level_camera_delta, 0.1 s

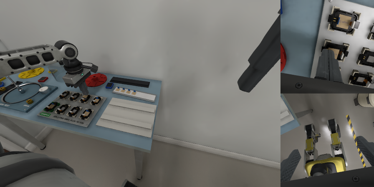R 184 74 81, 0 100 0, 91 0 -42, 110. L -275 361 409, 1 100 0, -24 0 -97, 0. Base. Head 25 42. Camera 408, 0 67 74, 100 0 0

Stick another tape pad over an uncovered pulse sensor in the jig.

R500500500 L500501499500500500500 B500500500
